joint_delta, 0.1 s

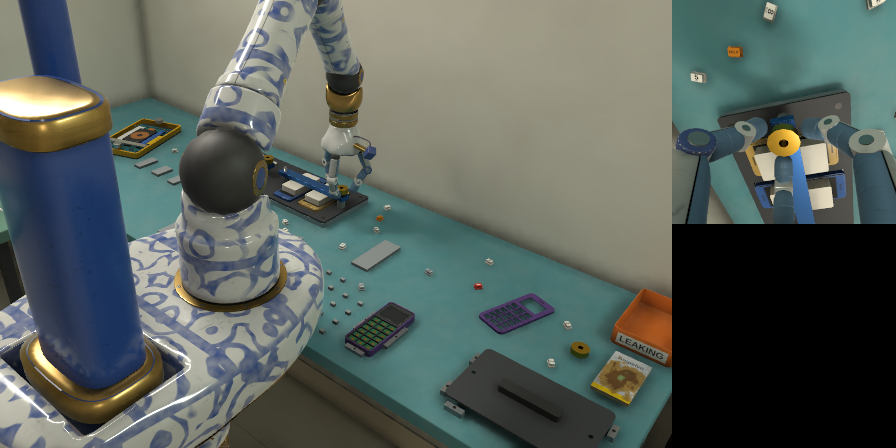R joints -22 49 -1 89 1 42 -116, 545 187 864, 0 0 -100, -73 69 0, 36, tips 0 -26 147, 22 13 146, -23 13 147. Torso joints 580. Base. Camera -438 -591 1516, 67 54 -51, 64 -77 2

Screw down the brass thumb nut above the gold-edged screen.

R551502573500417502266491t500505500i496498501m505498500 B500500500
